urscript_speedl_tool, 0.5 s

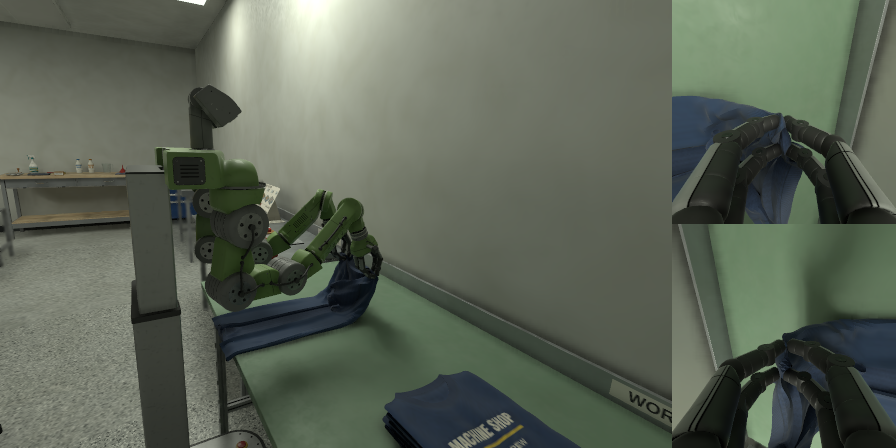R 142 438 1190, 35 92 20, -80 40 -44, 0, tips 18 -5 147, 18 11 147, -18 4 146, -18 -12 147. L 43 438 1380, 35 92 19, 80 -40 45, 0, tips 18 4 148, 18 -12 147, -18 -9 147, -18 7 148. Base. Camera 1435, 1 22 98, 100 -3 0

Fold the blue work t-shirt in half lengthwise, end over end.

speedl(in_tool([0.000, 0.002, -0.003, 0.00, 0.00, 0.00]), a=5) # right
rq_move(255) # right
set_thumb([0.000, 0.000, 0.000]) # right
set_index([0.000, 0.000, 0.000]) # right
set_middle([0.000, 0.000, 0.000]) # right
set_ring([0.000, 0.000, 0.000]) # right
speedl(in_tool([0.000, -0.002, -0.003, 0.00, 0.00, 0.00]), a=5) # left
rq_move(255) # left
set_thumb([0.000, 0.000, 0.000]) # left
set_index([0.000, 0.000, 0.000]) # left
set_middle([0.000, 0.000, 0.000]) # left
set_ring([0.000, 0.000, 0.000]) # left
set_base([-0.148, 0.000, 0.000])
